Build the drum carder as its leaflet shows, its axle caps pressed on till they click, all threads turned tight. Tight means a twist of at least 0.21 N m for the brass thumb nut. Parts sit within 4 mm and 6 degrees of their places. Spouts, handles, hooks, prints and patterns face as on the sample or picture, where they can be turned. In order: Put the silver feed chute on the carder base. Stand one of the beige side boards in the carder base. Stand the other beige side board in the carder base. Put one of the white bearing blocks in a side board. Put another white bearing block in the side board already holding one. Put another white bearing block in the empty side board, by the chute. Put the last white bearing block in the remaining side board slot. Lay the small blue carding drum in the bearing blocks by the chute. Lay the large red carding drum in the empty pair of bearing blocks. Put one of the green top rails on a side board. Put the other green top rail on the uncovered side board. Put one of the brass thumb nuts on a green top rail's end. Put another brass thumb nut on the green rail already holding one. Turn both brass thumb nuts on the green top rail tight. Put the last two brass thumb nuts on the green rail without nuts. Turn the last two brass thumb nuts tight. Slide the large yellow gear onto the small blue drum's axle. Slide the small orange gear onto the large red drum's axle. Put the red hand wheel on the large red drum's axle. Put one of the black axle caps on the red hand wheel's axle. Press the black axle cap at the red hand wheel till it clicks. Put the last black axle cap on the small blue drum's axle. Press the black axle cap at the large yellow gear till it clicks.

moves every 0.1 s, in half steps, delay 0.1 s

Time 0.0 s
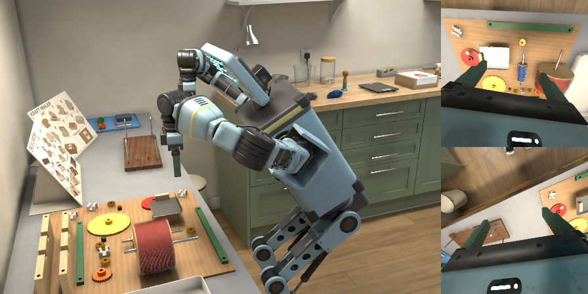C521 R464630684500600500512500401110e479602756 L460645576500600500513500401110e519612532

hold
R500494500e490508496 L500494500e493508499
R500482500e476520490 L501482501e483518497
R500468500e469520483 L500468500e477516497
R501456501501500501500e473506481 L500454500e476508501
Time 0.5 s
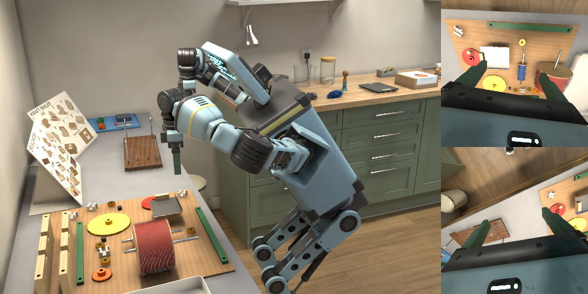C521 R464626684500600499512499401110e475604754 L460641576500600501513501401110e516615532

R501448501e489480486 L501446499499500501500e477496506
R503450500e503460494 L501450499e486482506
R501452499500500500500e507454499 L500454500e499466504
R500454500e508454500 L501456501e503456503
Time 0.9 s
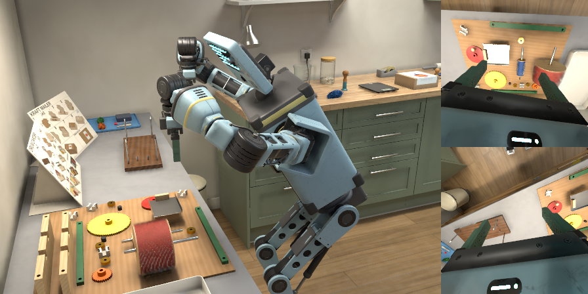C521 R464614684499600500512500401110e474597752 L460629576499600500513500401110e513611533

R500456500e507456501 L501456501e504456504
R500458500e507458501 L500456500e504456504
R500458500e508458500 L499458499e504458504
R497464500e506464500 L499466499e503464503
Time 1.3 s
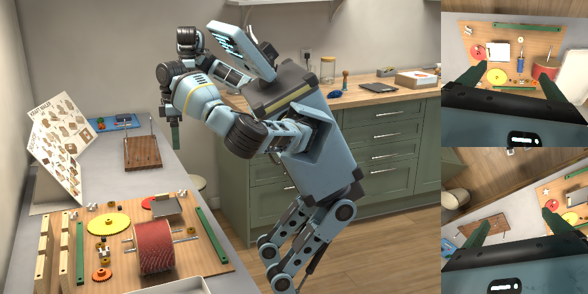C521 R464605684500600500512500401110e476588752 L460619576499600500512500401110e514601534

R497480500e503472503 L497480500501500499500e504472501
R496496499499500499500 L497496500e503486500
hold
L500504500
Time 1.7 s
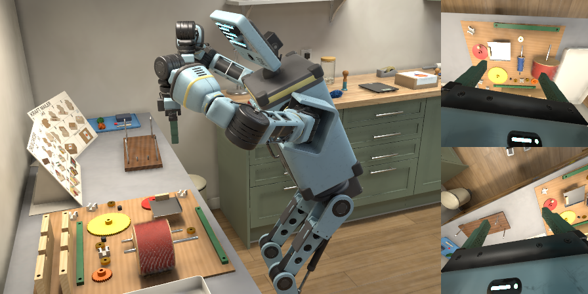C521 R464604684501600499512499401110e476585752 L460619576500600501512501401110e515598534

hold
hold
R500522480500496500460e503488494 L493508487500484500460e506496497
R500546458500490500460e504480487 L485518476500468500460e510492493
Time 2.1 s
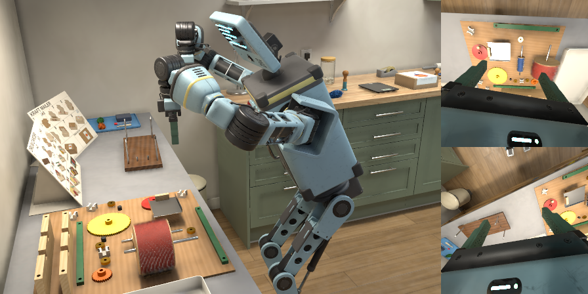C521 R464605683500600499513499401108e476584752 L459619576500600500517500401100e515597534

R500564441500486500460e502476476 L480522469500462500460e514488494
R500574432500484500460e495486463 L482522470500464500460e514486494
R499580431500484500460e482506453 L482522473500464500464e513488496
R500580429500484500466 L482520473500462500500e509492497
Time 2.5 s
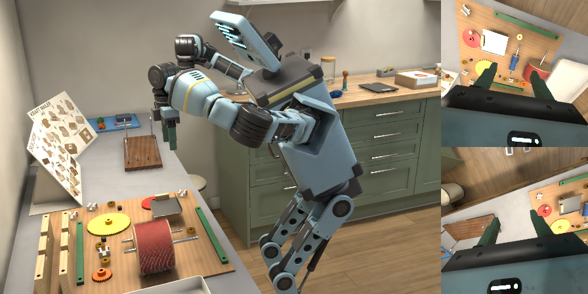C521 R464621669501600500524500403050e475582744 L456624569501600501543500410066e518595532

R499578428500484500500 L480520472499462501500e504494499
R499580428500484500500 L480524472500462500500e501500499
R499578428499484501500 L480522472501464501500e500506497
R500580429499482501500 L482522470500464500500
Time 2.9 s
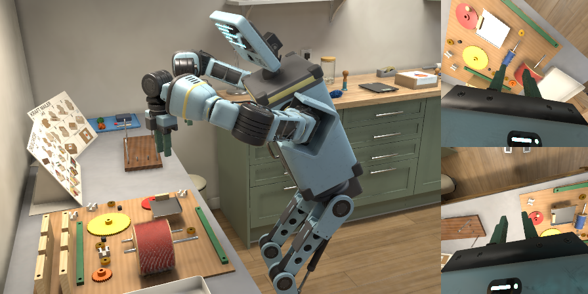C521 R464640652501600500537500407030e469589731 L451630562500600501569500427036e519595532

R499580431500482500500 L480522472499462501500
R498580429500484500500 L482522473499462501500
R499580428499484501500e489556429 L482522473500464500500
R500578429499484501500e495554432 L482522473500464500500
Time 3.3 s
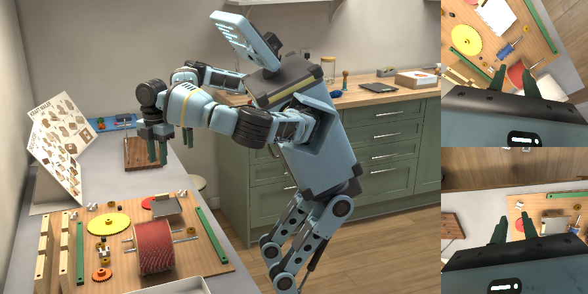C521 R465658637501600500549500413030e466599716 L447635556500600500586500449036e518597532

R499578431500484500500 L480522472500464500500
R499574434499484501500 L480520472500464500500
R502566445499486501500 L483524472500462500500
R499546459500490500500 L482522473499462501500
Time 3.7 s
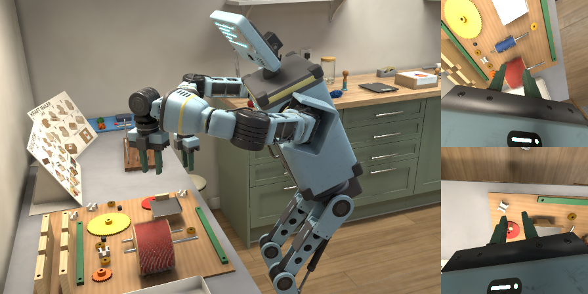C521 R465672624501600500558500419030e467609702 L443639550500600500597500475036e516599532

R499524479 L482522473499464501500
L482522473500464500500
R500500500499500501500 L480522472500462500500
L480522472500462500500
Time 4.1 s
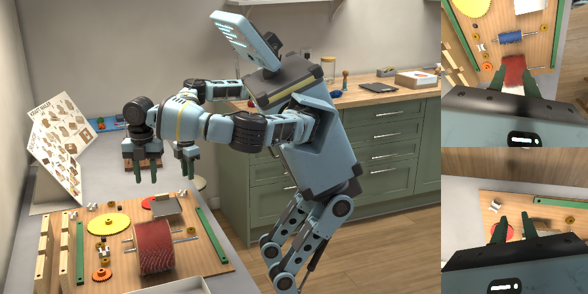C521 R465674622500600500559500419030e468611699 L439644544500600500600500503036e514601533

L482522473500464500500
R500498500 L482522473500464500500
L480522472499464501500
L480522472499464501500
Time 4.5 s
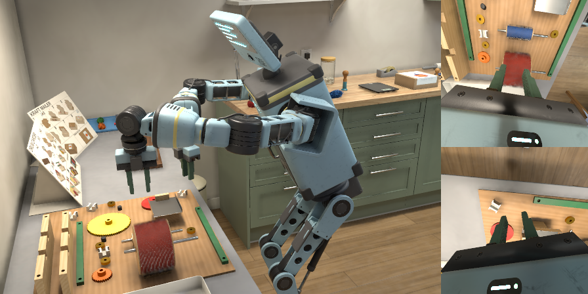C521 R465674622500600500559500419030e468611699 L435648539500600500596500526036e512603535

L483522472500462500500
L483522472500462500500e486504511
L482522473500464500500e486504514
L482520476499468501500e484508513
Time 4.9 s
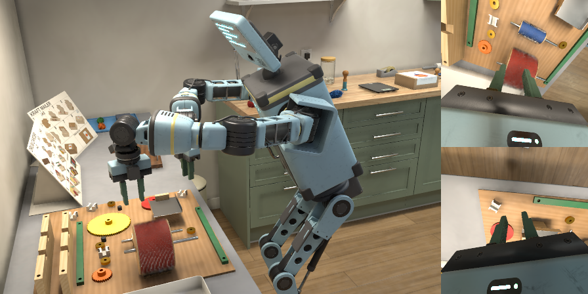C521 R465674622500600500559500419030e468612699 L432654533501600500585499552036e508604537

L487512484499480501500e491506508
L497506494e494502503
hold
L500500500500500500500
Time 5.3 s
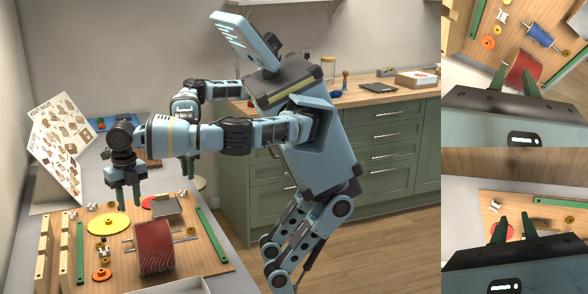C521 R465674622500600500559500419030e468611699 L430655530500600500580500560036e507605538

L500500500
hold
B501503498
B502507494
B503513489
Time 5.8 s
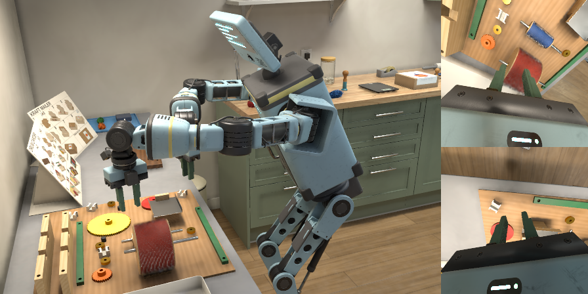C521 R464674622500600500558500419030e468611699 L429655531500600499581500559036e506605538

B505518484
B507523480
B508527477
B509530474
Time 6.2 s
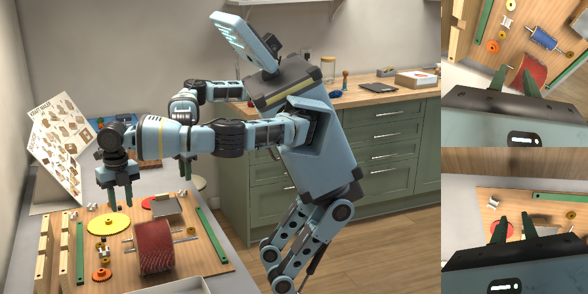C521 R461674619500600500554500416030e468611695 L422655529500600500583500555036e497605532

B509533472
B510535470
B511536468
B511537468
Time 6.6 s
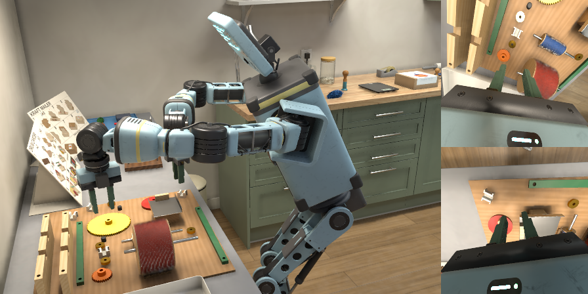C521 R455674613500600500547500412030e469611688 L408655528500600500588500548036e483605524

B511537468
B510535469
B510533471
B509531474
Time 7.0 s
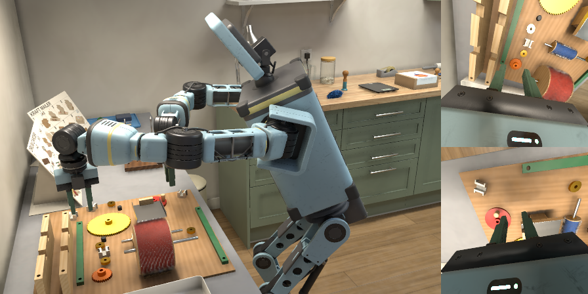C521 R447674608500600500537500407030e469611682 L391655527500600500592500538036e468605517

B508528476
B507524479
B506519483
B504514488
